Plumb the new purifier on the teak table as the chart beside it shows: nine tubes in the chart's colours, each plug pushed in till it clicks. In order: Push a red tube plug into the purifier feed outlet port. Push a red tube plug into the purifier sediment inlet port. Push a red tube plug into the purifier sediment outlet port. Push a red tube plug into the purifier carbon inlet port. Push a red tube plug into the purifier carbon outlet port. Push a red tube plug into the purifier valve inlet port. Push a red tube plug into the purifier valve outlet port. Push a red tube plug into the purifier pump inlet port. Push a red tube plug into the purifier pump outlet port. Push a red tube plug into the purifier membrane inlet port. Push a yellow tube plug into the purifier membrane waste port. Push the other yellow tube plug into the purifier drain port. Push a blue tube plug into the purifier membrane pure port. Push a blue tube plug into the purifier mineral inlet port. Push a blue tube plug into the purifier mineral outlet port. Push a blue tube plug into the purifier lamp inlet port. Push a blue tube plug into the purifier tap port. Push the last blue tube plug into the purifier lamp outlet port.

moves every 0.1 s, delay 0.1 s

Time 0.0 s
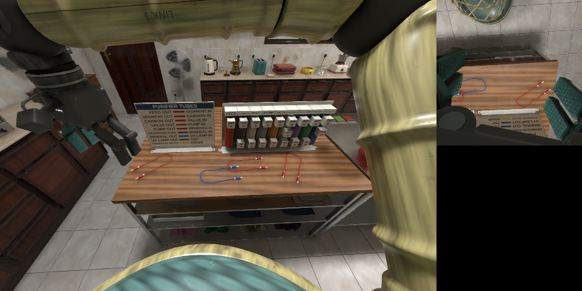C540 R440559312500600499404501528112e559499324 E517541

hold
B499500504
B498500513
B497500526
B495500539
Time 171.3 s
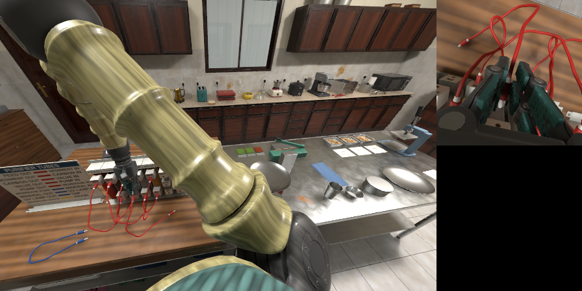C536 R395653364503598480402500482013e440498323 E446536

R496500506
R493500511
R494500511
R497500509
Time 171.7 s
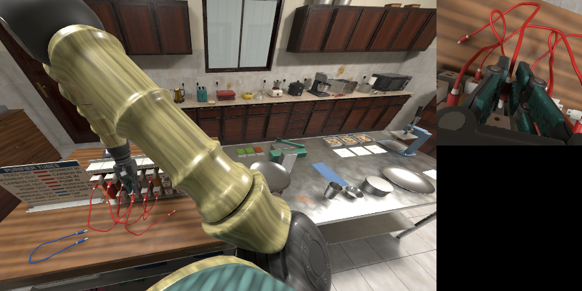C536 R393653367504598480402500482013e439500325 E446536

R499499507
R499499505
R499499505
R499500506
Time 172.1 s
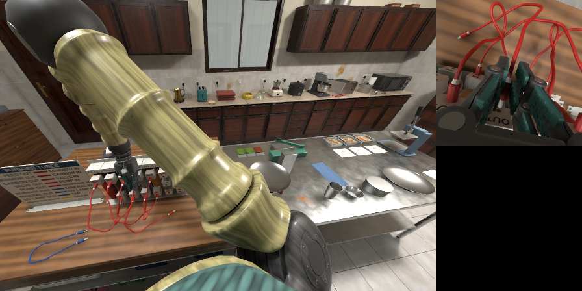C536 R392653370504598480402500482013e439501327 E446536

R499500507
R499500508
R499499511
R498499513
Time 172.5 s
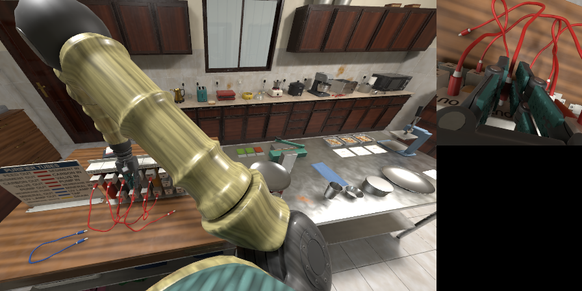C536 R392654374504598479402500482013e439503329 E446536

R498499510
hold
R499499502
R499499500
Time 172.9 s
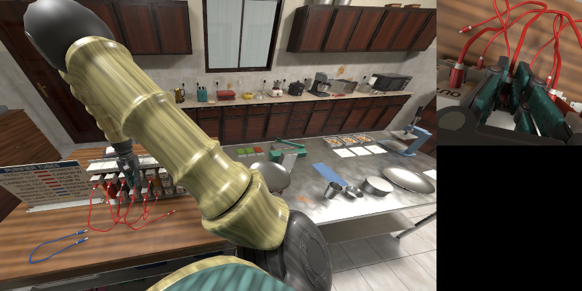C536 R392654375504598479402500482013e439503330 E446536

hold
hold
R500499500500500500516
R499499499
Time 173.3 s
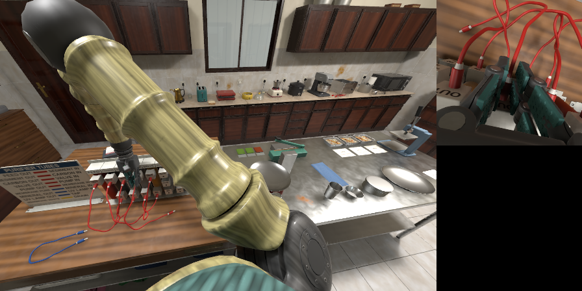C536 R392654375504598479402500482017e439503330 E446536

hold
hold
R500492498
R501479495
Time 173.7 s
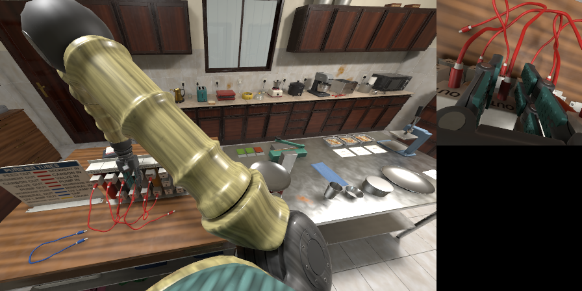C536 R391652375504598479402500482029e440502329 E446536

R510471491501503500500
R524472488502508500500
R541481486503513500500e520470479
R555492486504518500500e521472481
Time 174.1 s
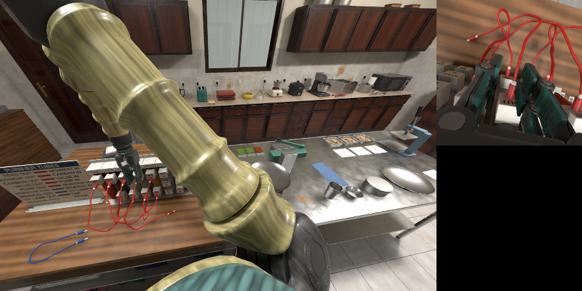C536 R402641370501598482400500494029e447490321 E446536

R562502487504522499500e521476486
R563509487505525499500e517482490
R550525488506526498500e503497498
R529545492506526497500e483519512
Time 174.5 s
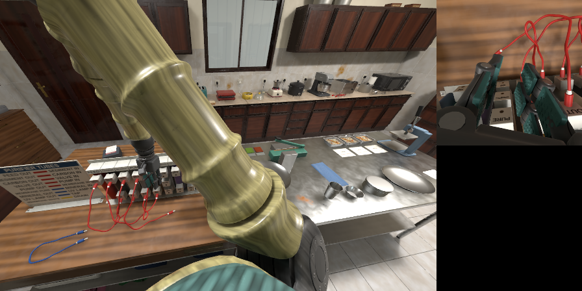C536 R427646365496600491405499530029e453483318 E446536

R509560496505525496500e469536520
R496564499504523497500e464545521
R493560499504518498500e467546520
R495552498503513498500e475541522
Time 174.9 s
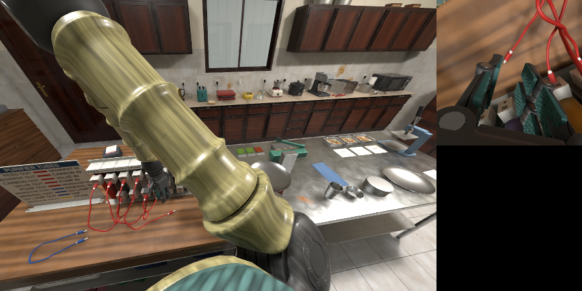C536 R429672364499600498420501561029e440500326 E446536

R497543498502508499500
R497534500501504500500
R498523500
R499510499
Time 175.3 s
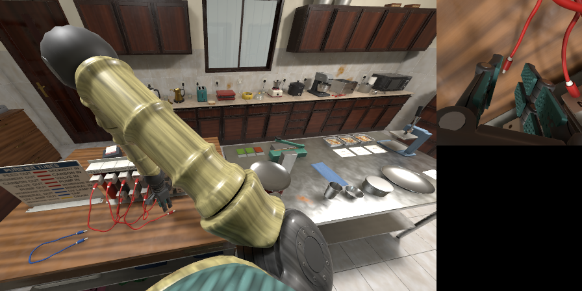C536 R428688363501600500426501567029e435513335 E446536

R500501499
hold
hold
hold
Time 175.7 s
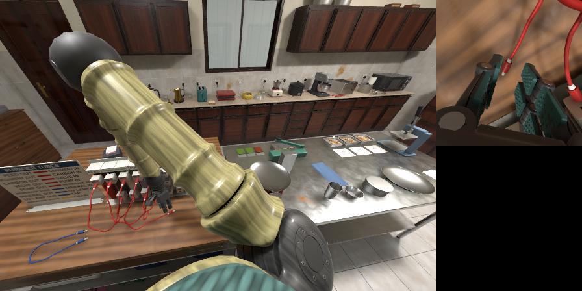C536 R428689364500600500426500567029e435513337 E446536

hold
R499499499
hold
hold
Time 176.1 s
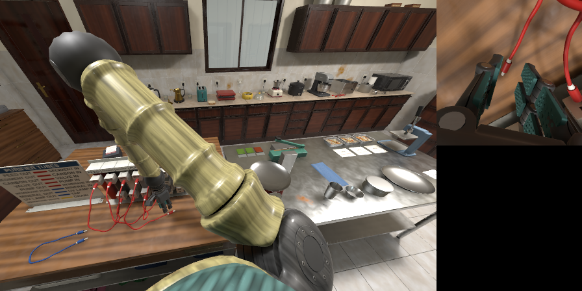C536 R428688363500600500426500567029e435513337 E446536

hold
R499513498500496500506
R498527495500493500500
R498535494500493500500
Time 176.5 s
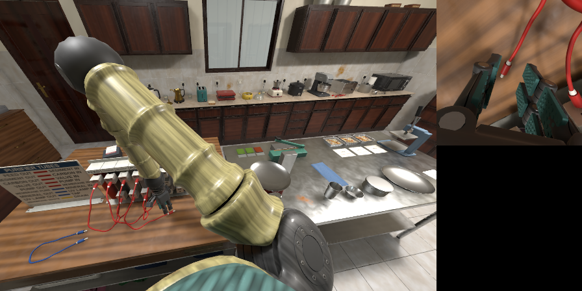C536 R427694363501600500422501563035e434518341 E446536

R498534496500494500500
R499529497500495500500
R499521498
R500511499
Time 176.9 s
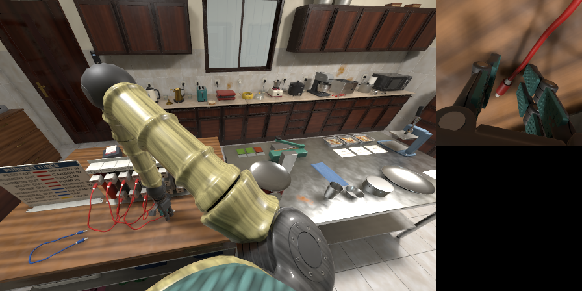C536 R427706361501600500418501557035e433528347 E446536

hold
hold
R500499499
hold
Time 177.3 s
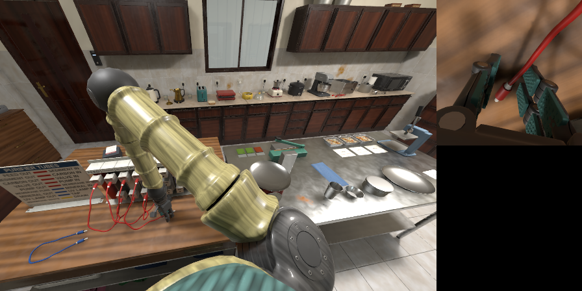C536 R427708361501600500418501557035e433530350 E446536

hold
hold
R500499499
hold
hold
